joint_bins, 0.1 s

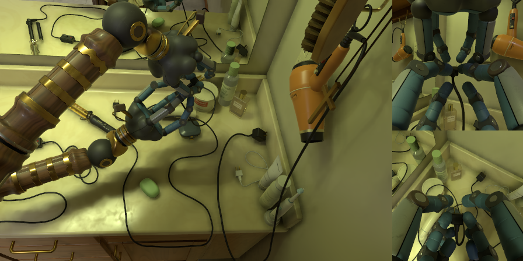R joints -66 68 73 96 -82 -68 152, 811 -119 314, 50 -45 -74, -87 -21 -45, 29, tips 0 -24 179, 23 0 179, 1 25 179, -25 -1 179. L joints 42 33 -91 88 -139 -30 -53, 765 -89 276, 65 -61 46, -71 -26 65, 32, tips 0 26 179, 26 0 179, 0 -26 178, -26 0 179. Torso joints 397. Base. Camera 266 -212 852, 56 8 -82, 28 -96 10

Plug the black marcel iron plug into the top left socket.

128 128 128 128 128 128 128 19 128 128 128 128 128 128 128 128 128 128 128 128 125 129 130 126 128 128 126 28 128 128 128 128 128 128 128 127 128 128 128 128 128 128 128 128
